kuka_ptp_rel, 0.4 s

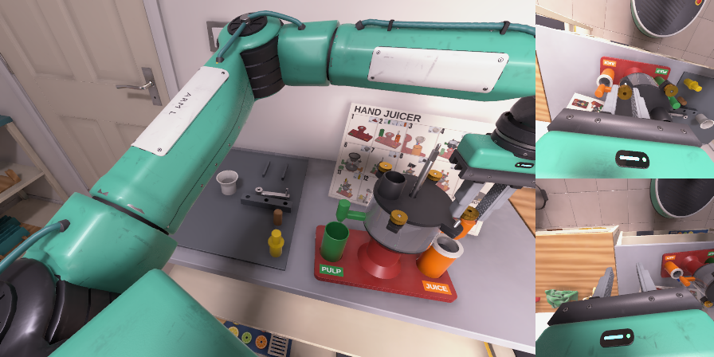R joints 120 60 -93 95 -72 111 -172, 545 -391 361, 0 0 -100, -50 87 0, 43. L joints 111 11 -91 92 111 -92 105, 522 -56 279, 0 0 -100, -41 91 0, 25. Torso joints 544. Base. Head 36 40. Camera 124 48 565, 62 45 -64, 59 -81 0

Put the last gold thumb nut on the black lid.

L: PTP_REL {A1 -0.04, A2 0.18, A3 0.02, A4 0.25, A5 -0.03, A6 0.01, A7 0.07}
L: GRIP(15.9)
